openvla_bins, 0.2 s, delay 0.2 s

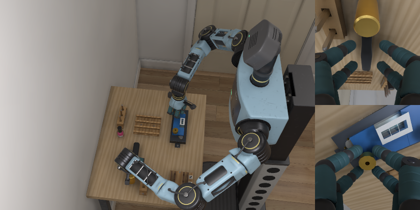R 94 35 1860, -1 56 83, -55 69 -47, 13, tips 19 -14 131, 19 15 131, -19 15 131, -19 -14 131. L -111 258 1681, 3 24 97, -100 -7 5, 32, tips 19 24 131, 19 -24 131, -19 -24 131, -19 24 131. Base. Camera 1606, 0 -57 -82

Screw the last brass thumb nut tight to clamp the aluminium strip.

128 128 128 128 80 60 30 128 128 128 128 128 128 128 128 128 128 128 128 128 128 128 128 128 128 75 128 128 128 128 128 128 128 128 128 128 128 128 128 128 128
